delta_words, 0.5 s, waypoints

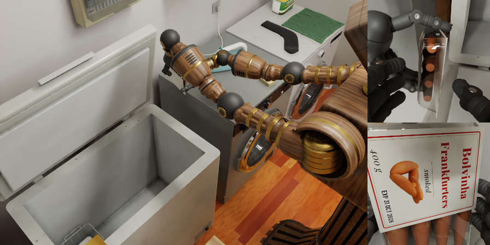R -44 1090 1274, -91 22 -36, -42 -34 84, 103, tips 0 -63 145, 23 58 146, 0 58 146, -23 58 147. L -50 996 1236, 6 91 40, -75 31 -58, 56, tips 0 38 145, 23 -36 147, 0 -36 147, -23 -36 147. Camera 2199, -1 74 67, 100 2 0

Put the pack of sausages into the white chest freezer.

R right 0 close 15t500519502i500488501m500488501r500490502 L right 3 down 22 away 9 tipaway 0 close 17t500491500i500509500m500509500r500509500
